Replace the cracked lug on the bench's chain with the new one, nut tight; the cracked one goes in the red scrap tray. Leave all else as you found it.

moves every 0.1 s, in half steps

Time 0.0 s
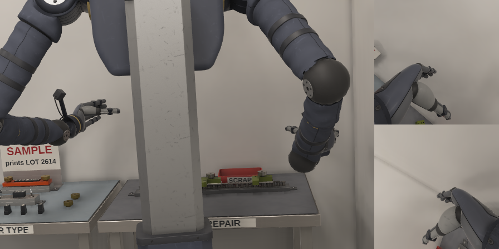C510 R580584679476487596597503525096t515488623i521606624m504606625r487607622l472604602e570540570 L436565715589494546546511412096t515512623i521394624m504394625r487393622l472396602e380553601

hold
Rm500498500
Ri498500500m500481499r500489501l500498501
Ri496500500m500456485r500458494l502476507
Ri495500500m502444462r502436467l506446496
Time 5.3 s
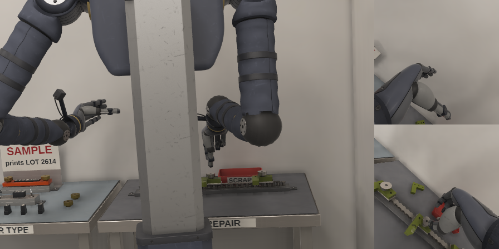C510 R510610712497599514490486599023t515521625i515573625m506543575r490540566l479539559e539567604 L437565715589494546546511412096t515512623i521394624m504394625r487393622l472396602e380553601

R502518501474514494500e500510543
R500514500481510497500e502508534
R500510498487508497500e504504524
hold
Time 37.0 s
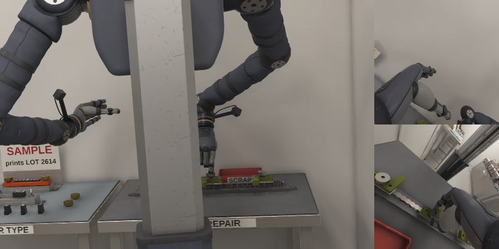C510 R510619710499600500503500400011t516529624i515565625m506545563r490542556l478542551e558530694 L437565715589494546546511412096t515512623i521394624m504394625r487393622l472396602e380553601

R498498500500472498500t500499500i500501500r500499500
Rt500498500i500502500r500499500
R498500500500498500500t499497500i500503500
R498500500500498500500
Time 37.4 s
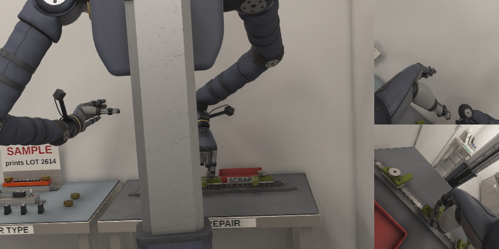C510 R510619710500600500515500401015t517527624i515568625m506545563r490542556l478542551e555530695 L437565715589494546546511412096t515512623i521394624m504394625r487393622l472396602e380553601

hold
R500498500500508500500t500498500m500499503r500499502l500499501
R500500500500546500500i500501500m500499507r500497503l500499504
R500500500500586500500t499498500m500498508r500499506l500499503e560506477
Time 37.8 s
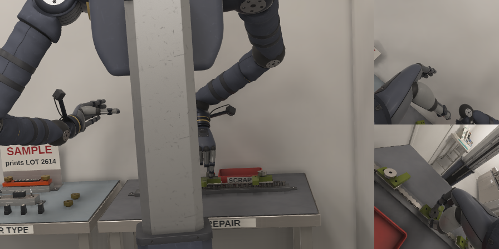C510 R509619710500600500501500400017t516525624i515569625m506544566r490541558l478541552e557530694 L436565715589494546546511412096t515512623i521394624m504394625r487393622l472396602e380553601

R504500499500604500500m500500506l501499505
R504500499500608500500i499501500m500500504r500500503l501499504
R501500498500610502500r500500502l501499504e589502453
R500500500500608502500m500500502r500500502
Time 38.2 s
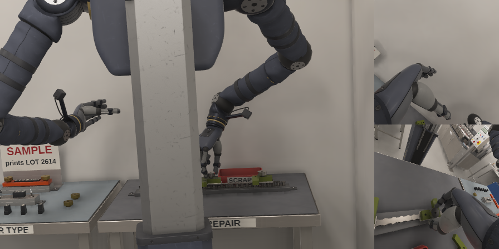C510 R510619710501600500436500423019t515523624i515570625m506543572r490540563l479540557e575531685 L437565715589494545546511412096t515512623i521394624m504394625r487393622l472396602e380553601

R500498500500604502500m500500502r500500502l500500502
R501500498500600500500r500500502l500500501
R502500500500586500500e548484470
R500500498502568501500r500500501
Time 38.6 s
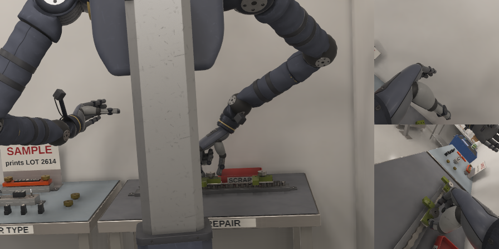C510 R510619710501600499400501496019t515523624i515571625m506543574r490540565l479539559e589529676 L437565715589494545546511412096t515512623i521394624m504394625r487393622l472396602e380553601

R498498499502558501500e525498475
R497500497500556502500
R498500499500558502500
R498498499500560502500
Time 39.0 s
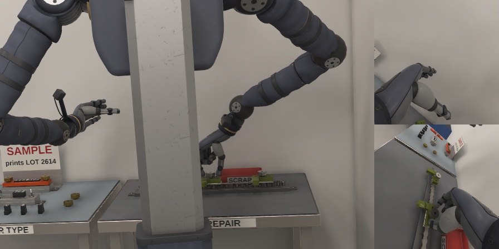C510 R509619709500600500408500539019t515523624i515571625m506543574r490540566l479539559e593532669 L436565716589494546546511412096t515512623i521394624m504394625r487393622l472396602e380553601

R502500500500562500500
R502502500500574498500
R499502502500592498500
R500500502502606500500
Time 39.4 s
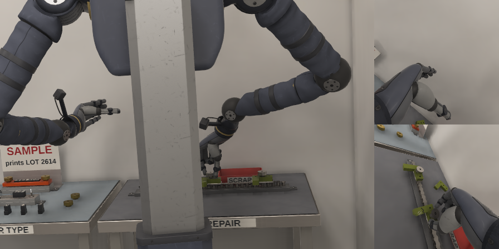C510 R509619709500600499436501577019t515523624i515571625m506543574r490540566l479539559e590547651 L437565715589494545546511412096t515512623i521394624m504394625r487393622l472396602e380553601

R502500501501610498500
R502500500501610498500e398576437
R500500500501610498500
R500502500500610498500
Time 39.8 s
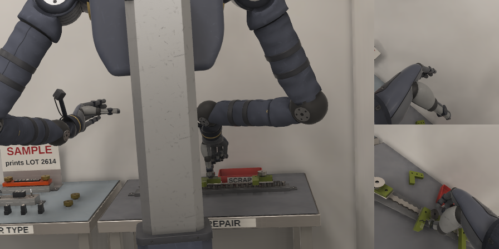C510 R510618710499600501523500597019t515523624i515571625m506543574r490540566l479539559e569564636 L436565715589494546546511412096t515512623i521394624m504394625r487393622l472396602e380553601

R500502498498608499500e367538487
R497502497497584497500
R497502497499540496500
R500500498500510498500
